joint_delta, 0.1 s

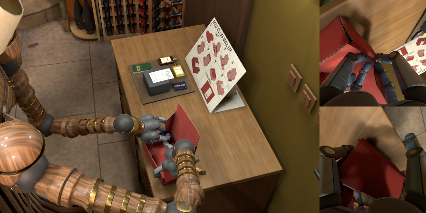R joints 43 84 -120 106 82 -47 -113, 606 -113 855, 1 30 -96, -100 6 0, 138, tips 0 -82 179, 121 0 175, 6 76 179, -122 0 175. L joints 74 7 -108 118 -24 -84 -42, 636 70 879, 68 13 -72, -25 97 -7, 21, tips 0 20 178, 19 -3 178, 0 -21 179, -20 0 179. Torso joints 411. Base. Camera 224 -901 2329, 24 59 -77, 93 -38 0

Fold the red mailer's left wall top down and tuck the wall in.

R499502500501499498497485t499519499i500500500m504477498r493500495 L503510496486508511511502t500501501i522512508m500499500r499498500 B500500500
